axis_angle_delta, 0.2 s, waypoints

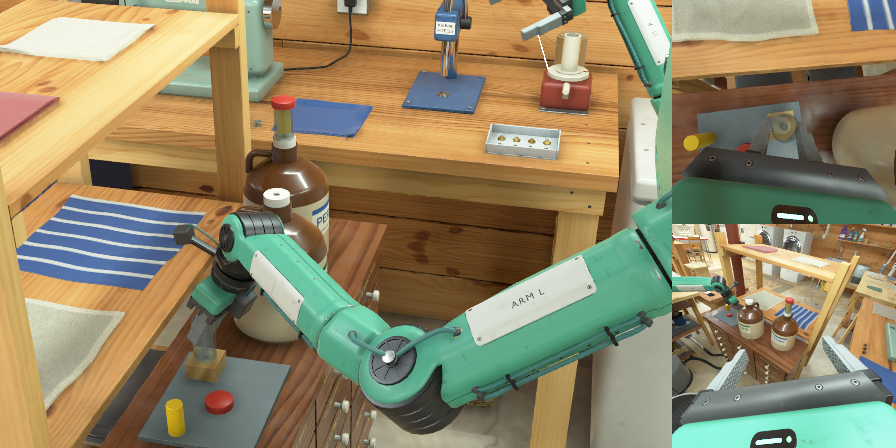R 393 -543 436, 80 48 -36, 59 -76 28, 110. L 770 58 91, 45 -11 -89, -26 -96 -2, 35. Base. Camera 268 1175 928, 22 -85 -48, -97 -25 0

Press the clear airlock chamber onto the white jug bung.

right rotation: -0.67 -0.74 -0.02 0.1
left position: 0.0 0.0 0.6; rotation: -0.33 -0.94 0.08 0.1; gripper: 2.3
base: 0.0 0.0 0.0
